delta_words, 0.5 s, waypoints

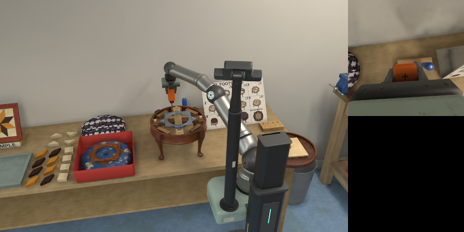R -63 976 1842, -3 91 42, 100 -1 9, 42. Base. Camera 1224, -2 53 85, 100 5 0

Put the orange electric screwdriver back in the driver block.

R down 51 close 10 B500500500
